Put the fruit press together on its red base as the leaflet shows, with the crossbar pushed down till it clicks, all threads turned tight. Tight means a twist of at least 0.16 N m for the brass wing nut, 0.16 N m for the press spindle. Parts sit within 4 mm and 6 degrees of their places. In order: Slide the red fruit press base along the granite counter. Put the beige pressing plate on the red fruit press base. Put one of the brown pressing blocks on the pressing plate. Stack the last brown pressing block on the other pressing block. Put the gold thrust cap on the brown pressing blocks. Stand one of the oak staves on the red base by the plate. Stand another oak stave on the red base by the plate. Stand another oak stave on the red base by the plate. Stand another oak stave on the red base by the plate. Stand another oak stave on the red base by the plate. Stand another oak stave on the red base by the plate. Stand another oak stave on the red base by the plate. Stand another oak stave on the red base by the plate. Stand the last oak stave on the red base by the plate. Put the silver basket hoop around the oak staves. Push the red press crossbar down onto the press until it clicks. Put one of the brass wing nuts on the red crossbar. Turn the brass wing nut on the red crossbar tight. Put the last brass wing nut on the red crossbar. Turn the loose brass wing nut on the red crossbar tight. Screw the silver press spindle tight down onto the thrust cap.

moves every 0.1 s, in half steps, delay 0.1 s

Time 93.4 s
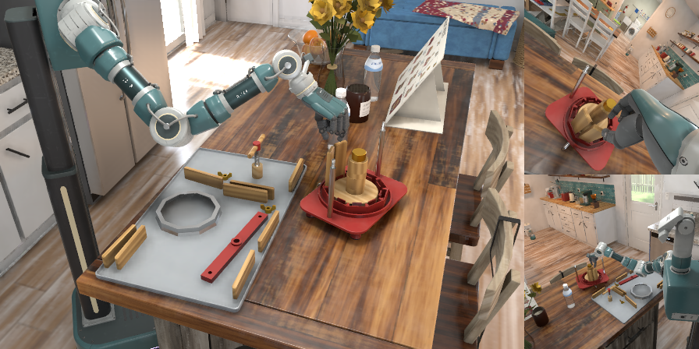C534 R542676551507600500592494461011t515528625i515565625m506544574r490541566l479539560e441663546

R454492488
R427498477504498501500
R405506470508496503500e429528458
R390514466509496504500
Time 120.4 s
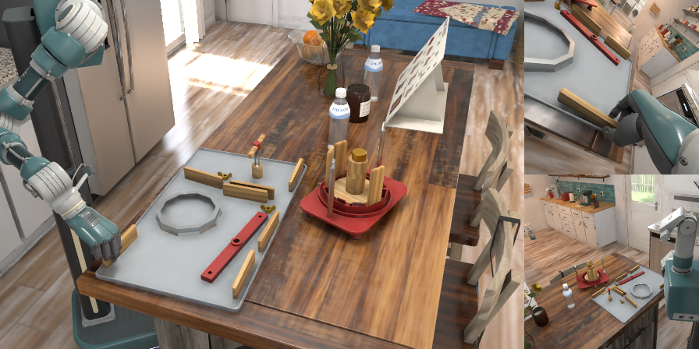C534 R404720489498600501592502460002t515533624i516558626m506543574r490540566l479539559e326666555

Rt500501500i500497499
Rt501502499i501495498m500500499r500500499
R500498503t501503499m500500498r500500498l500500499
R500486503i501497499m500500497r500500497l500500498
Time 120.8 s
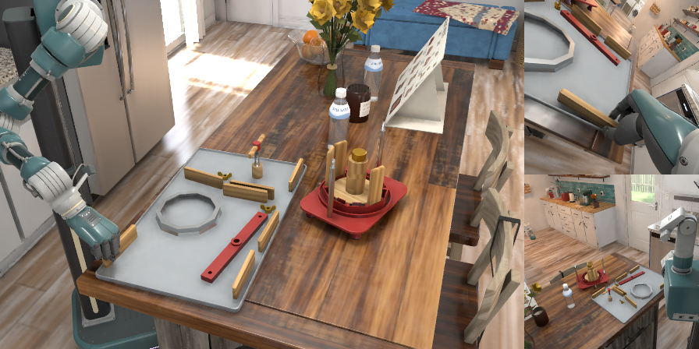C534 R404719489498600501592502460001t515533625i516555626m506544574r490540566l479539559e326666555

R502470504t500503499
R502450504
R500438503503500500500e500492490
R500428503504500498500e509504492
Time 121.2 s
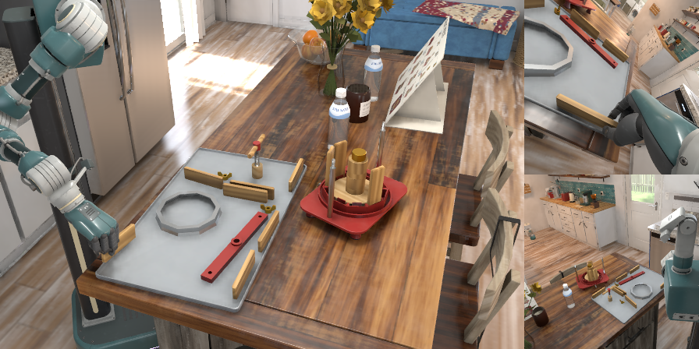C534 R404712489498600501592502460001t515533624i517555626m506544571r490540563l478539557e324663554

R502424501504500498500e513508490
R502426501506500499500e520516487
R502432501e527522485
R500442503503500500500e521512483
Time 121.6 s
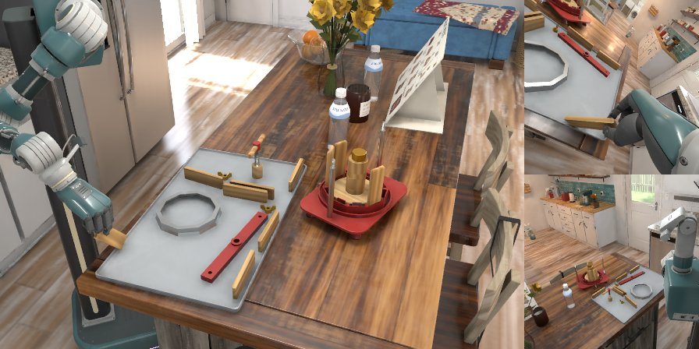C534 R404696489500600505592502460001t515533624i517555626m506544571r490540563l478539557e328667553

R500452503503500500500e515506484
R500464503503500500500e517506485
R502474501e517508488
R502486501e510506493
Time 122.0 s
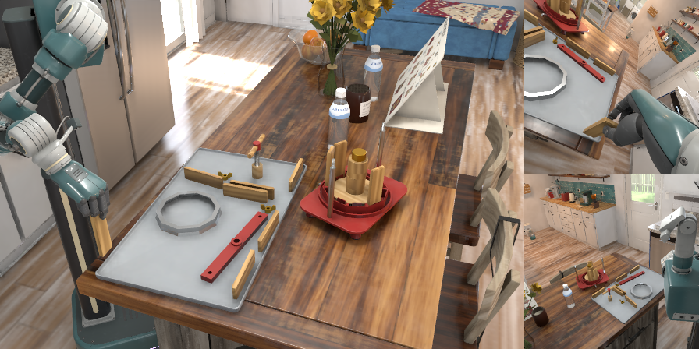C534 R404686489501600507592502460001t515533624i517555626m506544571r490540563l478539557e331668550

hold
hold
hold
hold
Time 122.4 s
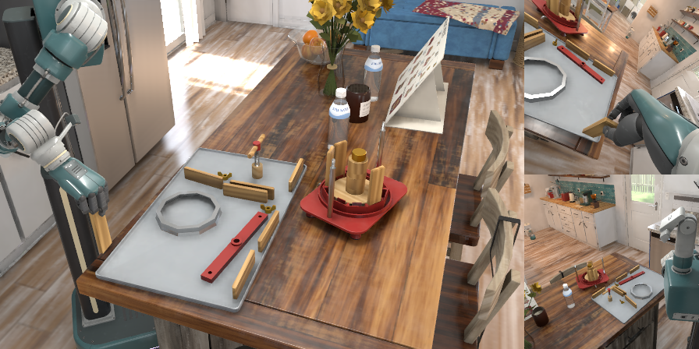C534 R404685489501600507592502460001t515533624i517555626m506544571r490540563l478539557e331668550

hold
R502500504
hold
Rt502503499m500500499l501500499
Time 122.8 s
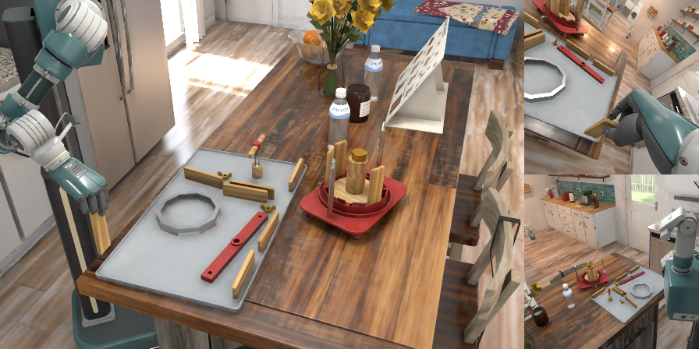C534 R404685489500600507592502460001t515533624i517555626m506544571r490540563l478539557e331668550

hold
Rt501505499i500496499
R503498502t501509497i501492497m500500498r500501498l500500499
R503496502t501512497i502489496m500500497r500500497l500500498
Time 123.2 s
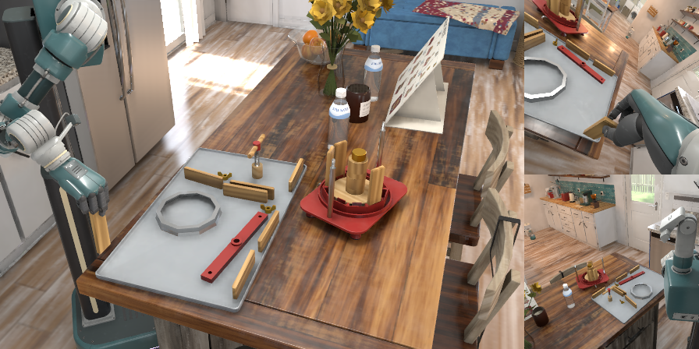C534 R404685489500600507592502460001t516534624i516555626m506544570r490540563l479539556e331668550

Rm500500497
Rt501512497i502489496m500500497r500500497l501501498
Rm500500497l501501498
Rm500500497r500501497l500501498
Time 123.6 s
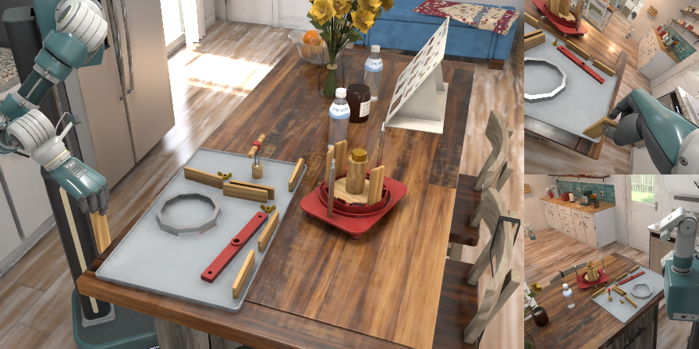C534 R404685489500600507592502460000t516535624i517555626m507544567r490540559l479540554e331668550

R502496504m500500497l500501498
R518490509500498500500
R541482516500496500500
R571478529498492499500t501511496m500501499r500501499l500501499
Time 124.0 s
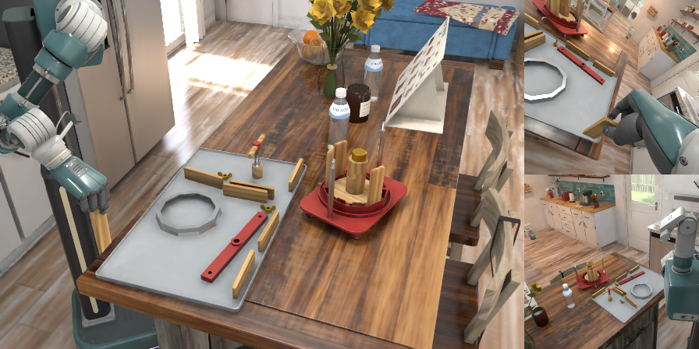C534 R407684490500600507592502461000t516535624i517555626m507544563r490541557l479541552e333668547

R597478538498488499500
R610480544498486499500
R618484547498484499500r499501499
R618486550498484499500
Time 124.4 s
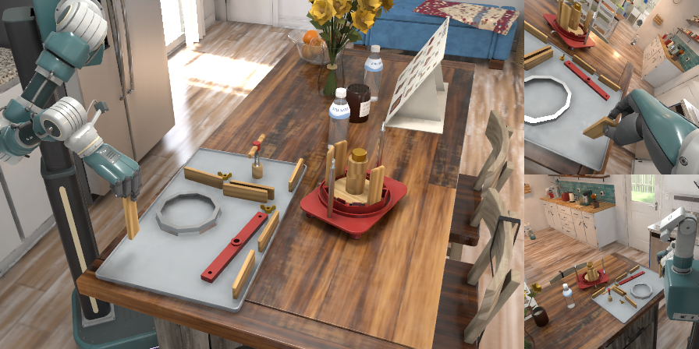C534 R428680498500600506595501469000t516535624i517555626m507545563r490542556l478542551e344668536

R619486548498484499500
R619488548498484499500
R619490548498484499500
R619490548498484496500
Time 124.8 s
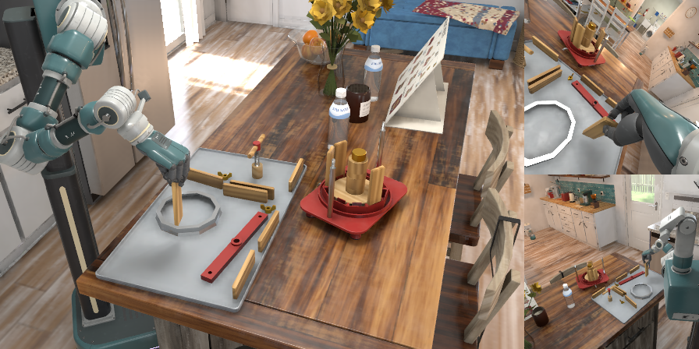C534 R454678507500600505598501481000t516535624i517555626m507545563r489543556l478542551e362666523

R619490548498484496500
R619492548500484497500
R619494548500486497500
R618494547498486496500
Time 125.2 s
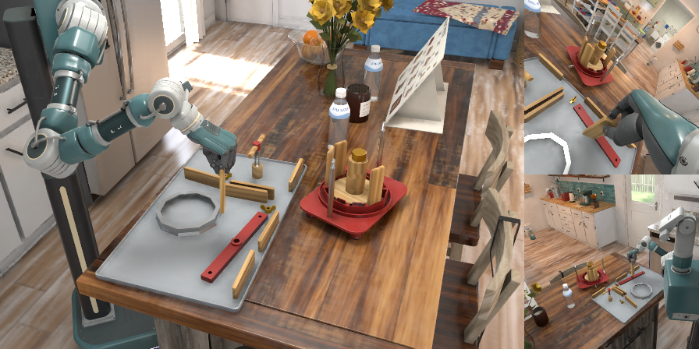C534 R480676517500600504600500493000t516535624i517555626m507545563r489543556l478542551e384661515

R618494547498484496500
R619496548500484497500
R616498548500484497500
R603498540500486497500
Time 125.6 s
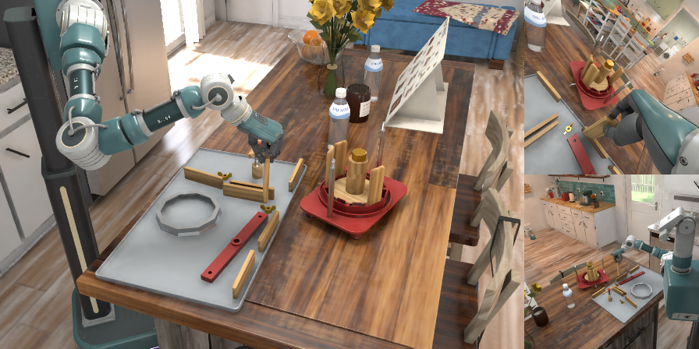C534 R506676527500600503600500505000t516535624i517555626m507545563r489543556l478542551e407647511

R586498533501488496500e579466512
R581498529501490496500e573496530
R583502530501490496500e581518549
R585506534501490496500
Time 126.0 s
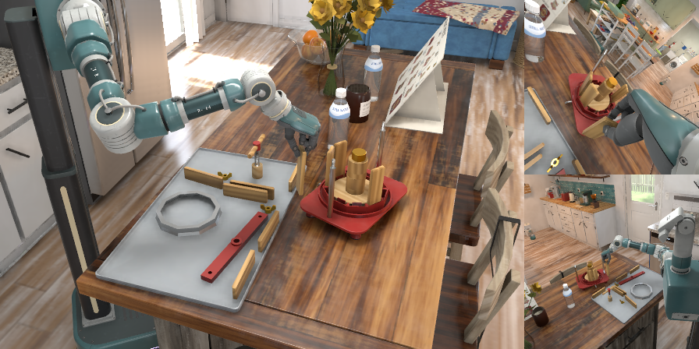C534 R526676534501600502599499513000t516535624i517555626m507545563r489543556l478542551e424644516

R570510533500490497500
R548512526500492497500
R521508516t503511497i501489496
R502502507500498497500
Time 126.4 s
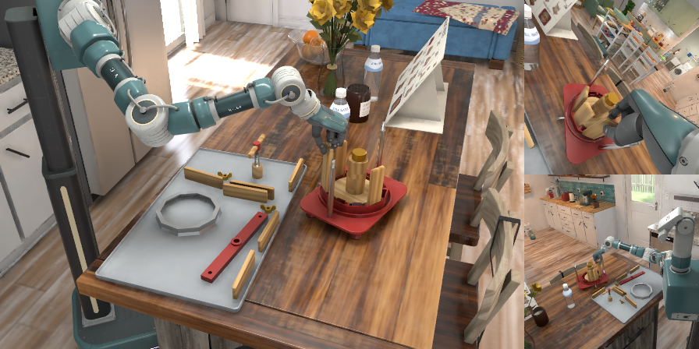C534 R540679539501600503598498520000t516535624i517555626m507545563r489543556l478542551e435647526

hold
R498498503
hold
R500500503501498498500
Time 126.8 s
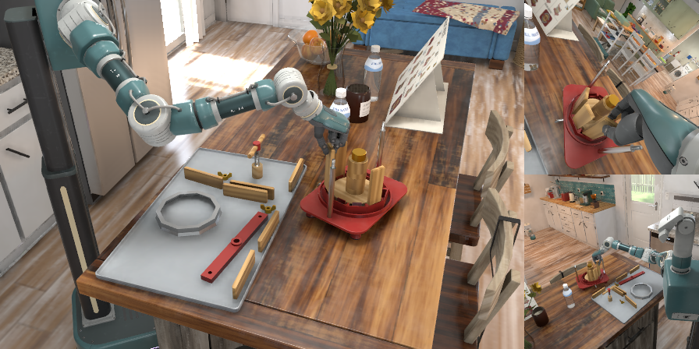C534 R540679539502600503598498520000t517535624i517555626m507545563r489543556l478542551e435647526

R499504502502498497500
R497506500502498497500
R496508502
R496508502t501511496
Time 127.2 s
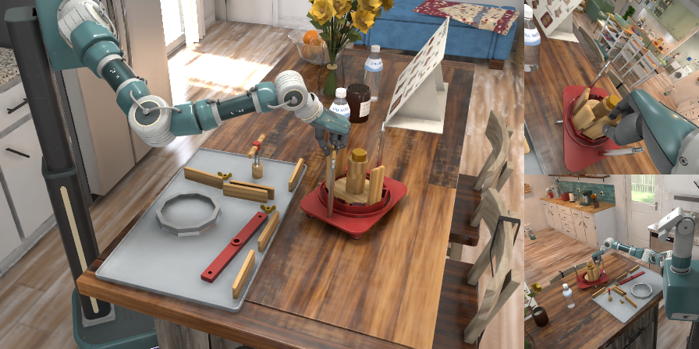C534 R541680539504600504598496521000t517535624i517555626m507545563r489543556l478542551e435648526

R498510503
R496508502
R496508502
R496508502
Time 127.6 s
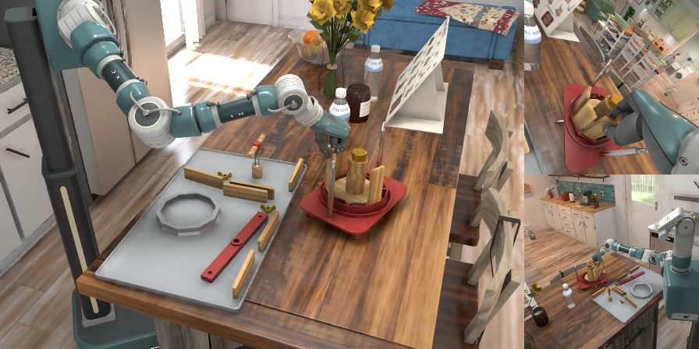C534 R541683540503600504598496522000t517535624i517555626m507545563r489543556l478542551e434649526

R496510502
R496508502
R496508502
R496508502
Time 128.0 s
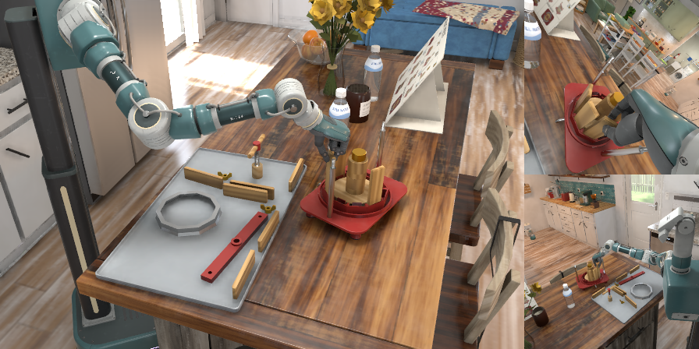C534 R541685540504600504598496522000t517535624i517555626m507545563r489543556l478542551e434650526

R496508502
R498508503
R498508503
R496506502
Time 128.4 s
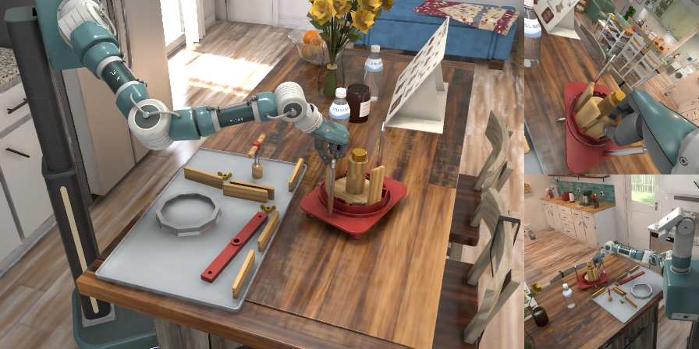C534 R541688540504600504598496522000t517535624i517555626m507545563r489543556l478542551e434650527

hold
hold
R497496500
hold
Rt500507498i500493498
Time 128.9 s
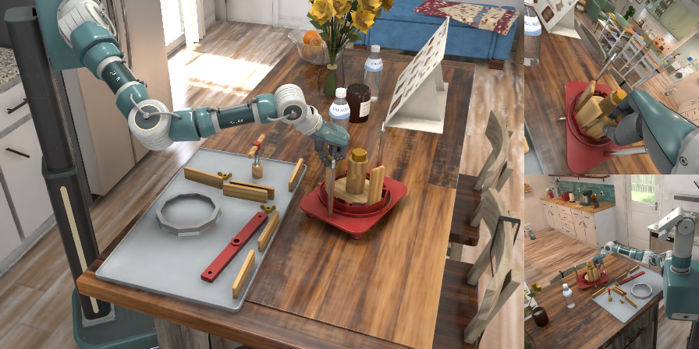C534 R541688540504600504598496522000t517535624i517555626m507545563r489543556l478542551e434651527

R496496502t500501500i500499500
Rt500499500i500501500
R496494502t501498500i501501500
R496488502t500498500i500502500
R496470502t500498500i500502500
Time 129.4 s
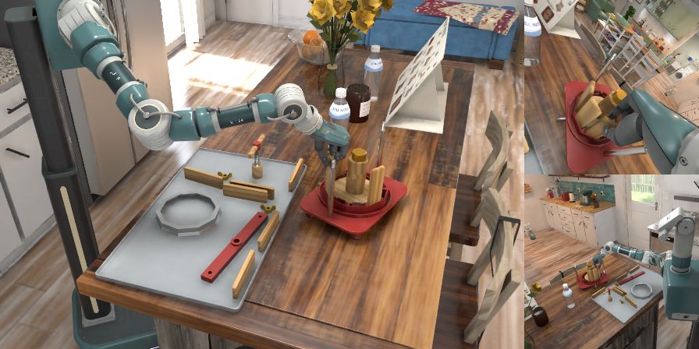C534 R541688540504600504598496522003t516533624i517557626m507545563r489543556l478542551e434650527

R485452496500502500500t500494500i499508499m500499503r500499502l500499502
R460440477499508502500t499496500i499507499m500500504r500499504l500499503
R435448460499512502500t499498500m500497506r501497505l501498506e446460442
R422476453499514502500i499502500m500499506r500499506l500499503e430452434
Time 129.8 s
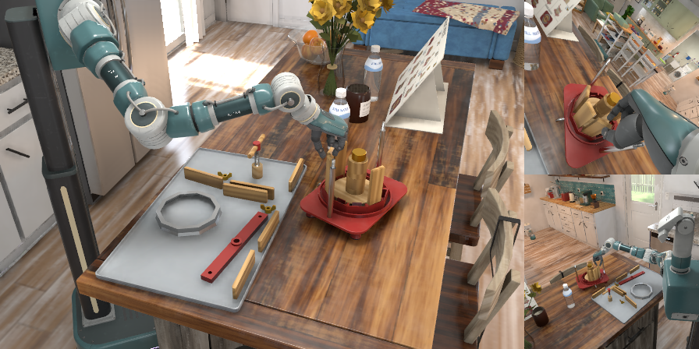C534 R536677536503600503598496518010t516528624i516563625m507544566r490541559l478541553e428644519

R422500453499514504500i499501500m500500504r500500504l501498504e430472449
R422514453499514504500m500501504r500501503l501499503e434520478
R419526451499516504500m500501504r500500502l501499503e429554494
R414536445498518506500m500500502r500500502e424558500
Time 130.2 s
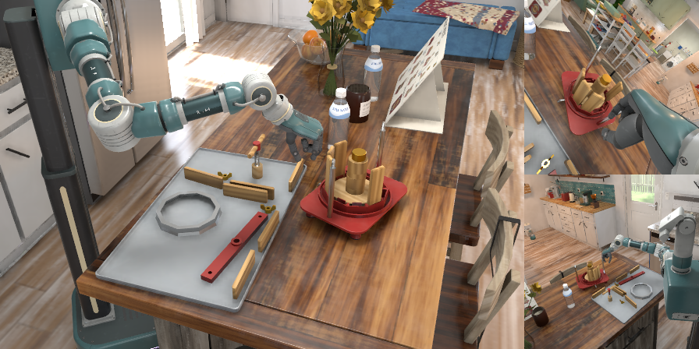C534 R519678525502600502600498507010t515529624i515565625m507543571r490541564l479539558e411646511

R415544443498516506500m499500502l500500501e426552504
R426548451499514504500r500500501e435542506
R450544467499510504500
R472532484499506502500
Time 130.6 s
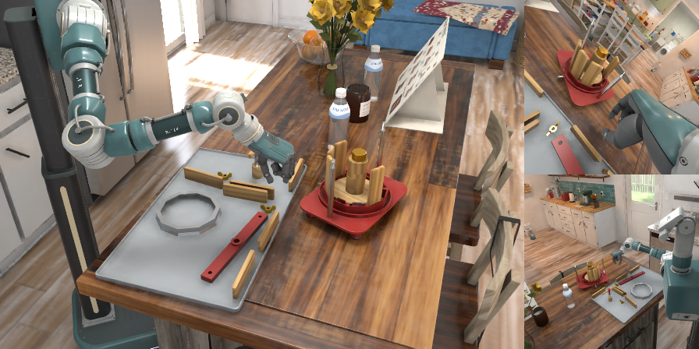C534 R503687514499600501600501495010t515529624i515565625m506543574r490541566l479539559e398655512

R489516494
hold
hold
hold
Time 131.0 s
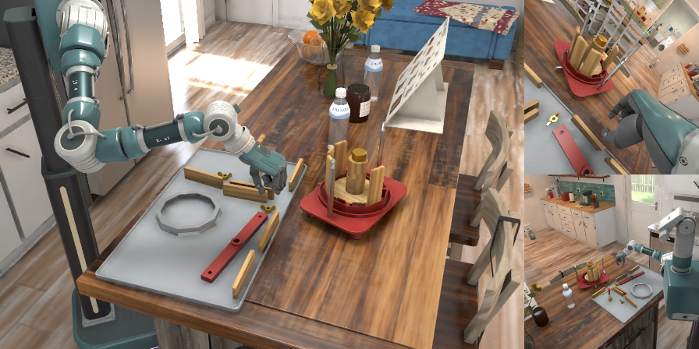C534 R501690512499600501600501494010t515529624i515565625m506543574r490540566l479539559e396656513

hold
hold
R494498501
R493498502
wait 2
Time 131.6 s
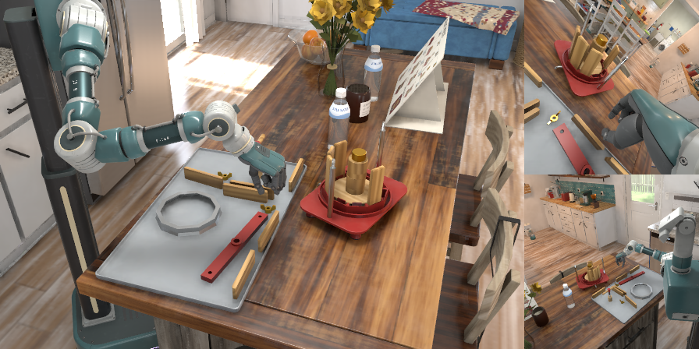C534 R500690512499600501600501494010t515529624i515565625m506543574r490540566l479539559e396656513

hold
R497498500
R496498499 B500500501
R494500498500502500500 B500500502
R492500497 B499499504
R492498497 B499499505
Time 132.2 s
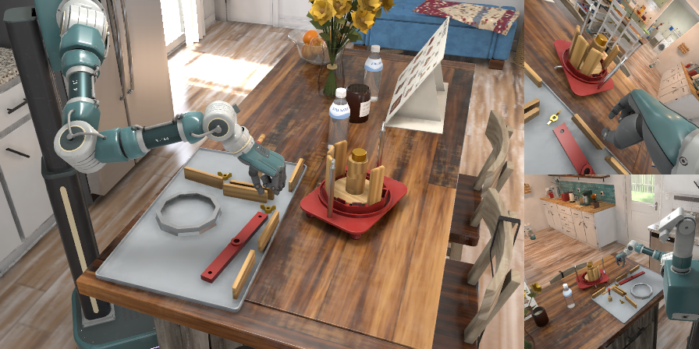C534 R500690512498600501600502493010t515529624i515565625m506543574r490540566l479539559e396657513

R492498494500502500500 B499499506
R490498493 B499499506
R489498492500504500500 B498498508
R486498489500504500500 B498498509
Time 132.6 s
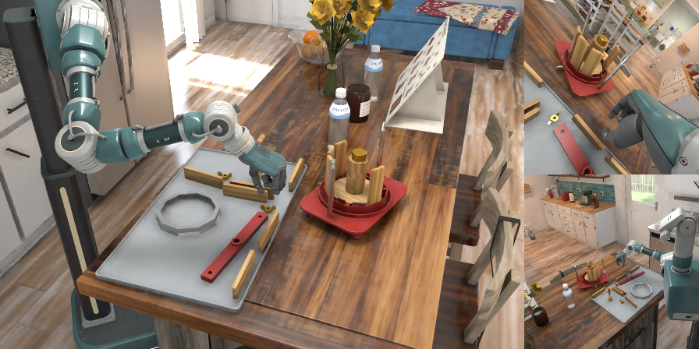C534 R500690512498600501600502494010t515529624i515565625m506543574r490540566l479539559e396657513

R484498488500504500500 B497498510
R484498488500504500500 B497497510
R484498485500504500500 B497497511
R482500484500506500500 B497497513
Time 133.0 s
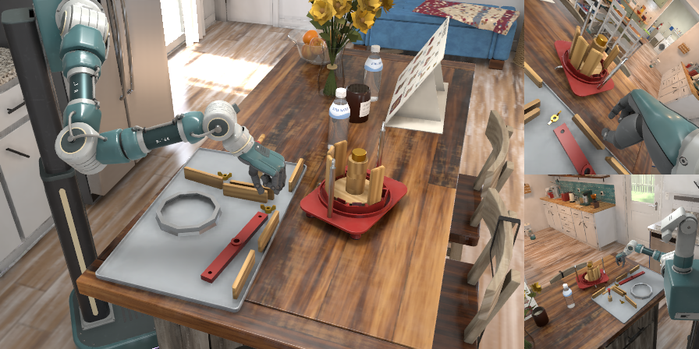C534 R500690512498600501600502494010t515529624i515565625m506543574r490540566l479539559e396658513

R482500484500506500500 B497497514
R481498483499506502500 B497497515
R480498480500506500500 B497497515
R479498479498506499500 B496496516
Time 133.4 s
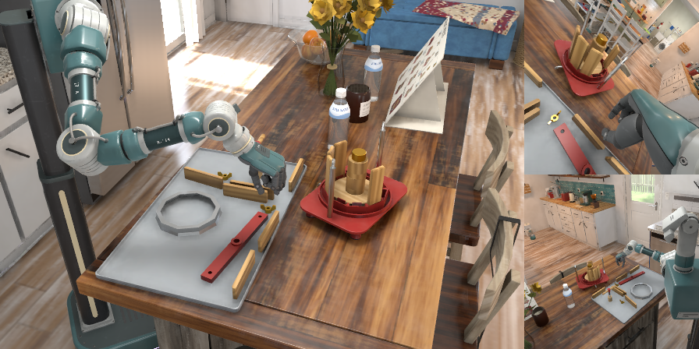C534 R500690512498600501600502493010t515529624i515565625m506543574r490540566l479539559e397659514

R477498477498506499500 B496496517
R475500476500508500500 B496496518
R475500476500508500500 B496496518
R475498476500508500500 B495495519
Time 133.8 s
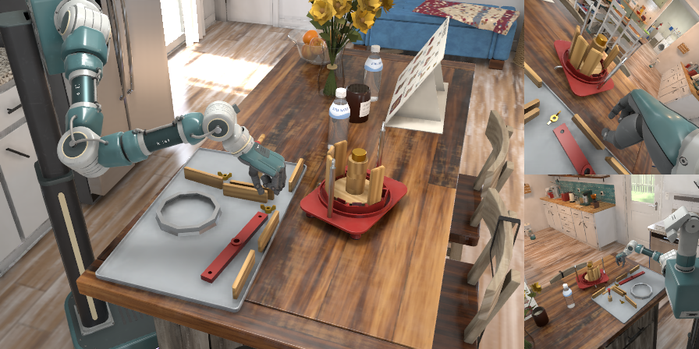C534 R500690512499600501600501493010t515529624i515565625m506543574r490540566l479539559e397661514

R474500475500508500500 B495495520
R473500472500508500500 B495495521
R472498471499508502500 B496495521
R472498474499508502500 B495495522
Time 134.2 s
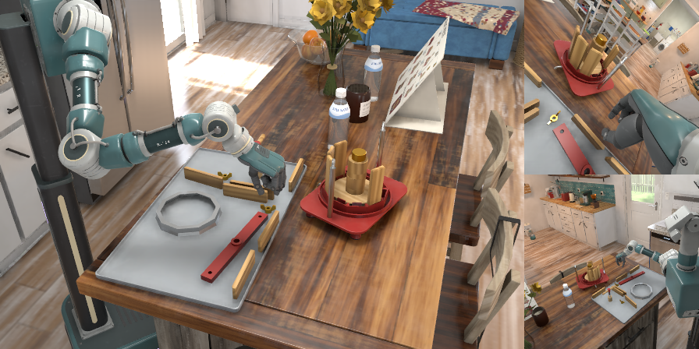C534 R500690512498600501600502493010t515529624i515565625m506543574r490540566l479539559e397662514

R473498472500508500500e477498497 B495495523
R470500470500510500500 B495495523
R469500469500510500500 B495495523
R470500470500510500500 B494495524
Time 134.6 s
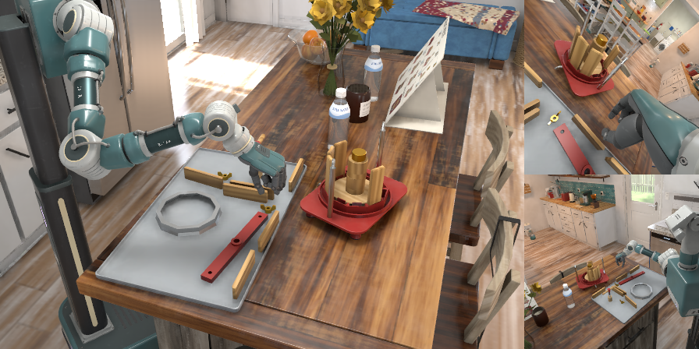C534 R500690512498600501600502493010t515529624i515565625m506543574r490540566l479539559e397663514

R470498470500510500500 B494494524
R469498469500510500500 B495494524
R470500467500510500500 B495494524
R469500469499510502500 B494495525
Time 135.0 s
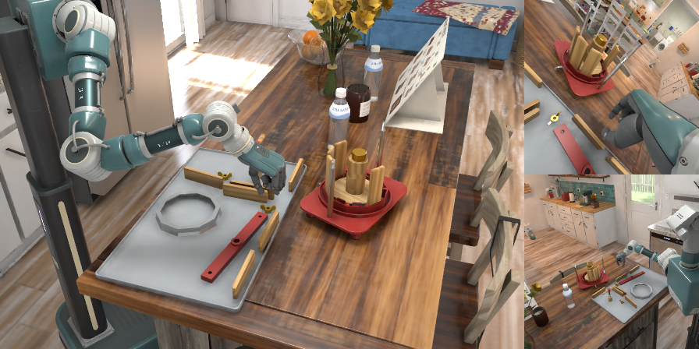C534 R500690512499600501600501493010t515529624i515565625m506543574r490540566l479539559e398664514

R469500469499510502500 B494494525
R469498469500510500500 B494494525
R470500467500510500500 B494494525
R469500469500510500500 B494495525
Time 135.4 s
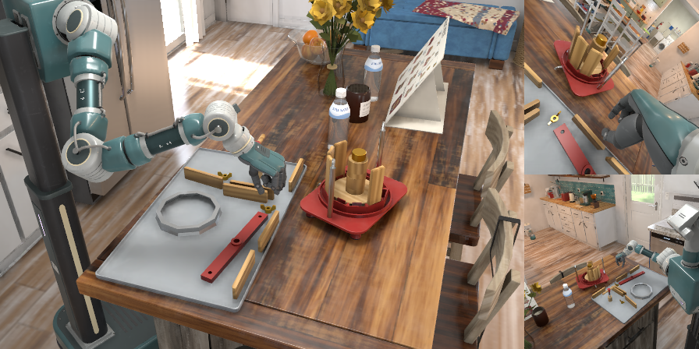C534 R500690512498600501600502493010t515529624i515565625m506543574r490540566l479539559e398665514

R467500467500510500500 B495494525
R469500469500510500500 B495494525
R470500470499510502500 B494494525
R470500467499510502500 B494495525
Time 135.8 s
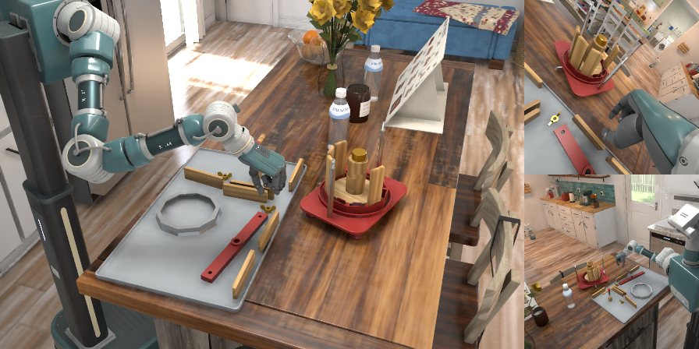C534 R500690512498600501600502493010t515529624i515565625m506543574r490540566l479539559e398665514

R469498469500508500500 B495494525
R470498470500508500500 B495494524
R472500471500510500500 B494495524
R470500470500510500500 B494495523
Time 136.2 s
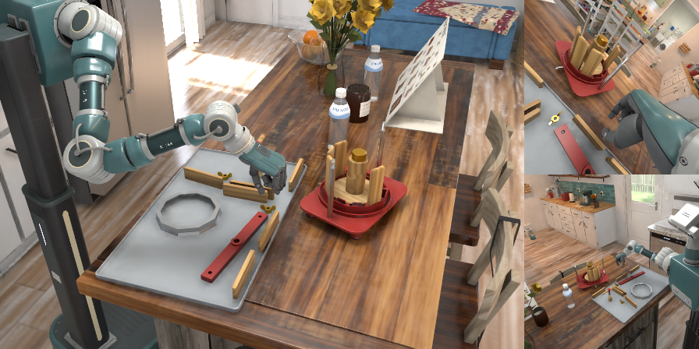C534 R501690512498600501600502493010t515529624i515565625m506543574r490540566l479539559e399666514

R469498471498510499500 B495495523
R472500471500510500500 B495495523
R475500473500508500500 B495495522
R475500473499508502500e479494494 B495495521
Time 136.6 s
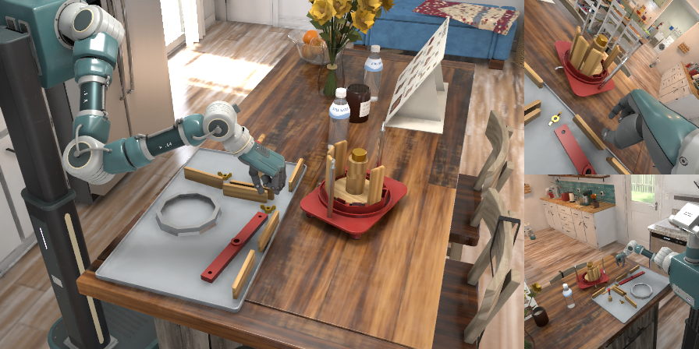C534 R500690512499600501600501493010t515529624i515565625m506543574r490540566l479539559e398666514

R475500473499508502500e479494494 B495495521
R474500475500508500500e480498497 B495495521
R475498476500508500500 B496495520
R477498477500508500500 B496496519
